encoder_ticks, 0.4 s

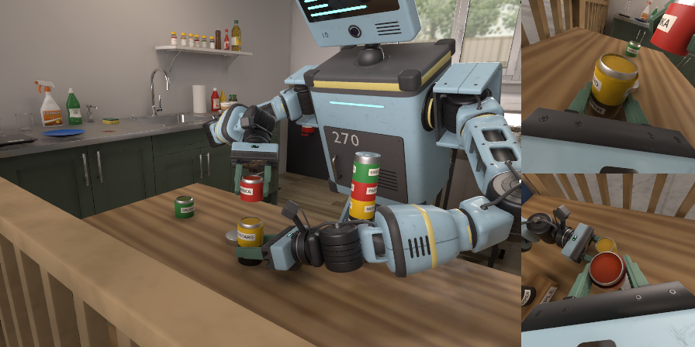R joints 89 34 -69 120 -136 63 38, 524 -18 984, 56 53 -63, 70 -72 2, 53. L joints 85 37 -83 83 -33 28 -86, 575 37 883, 23 -93 -29, -97 -24 1, 53. Torso joints 427. Base. Camera 1002 526 1236, -65 -70 -28, -74 68 2
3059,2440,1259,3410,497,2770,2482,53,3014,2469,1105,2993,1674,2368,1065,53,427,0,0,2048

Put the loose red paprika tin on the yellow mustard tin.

3075,2364,1252,3310,496,2758,2458,41,3019,2468,1096,2990,1670,2367,1072,41,427,0,0,2048
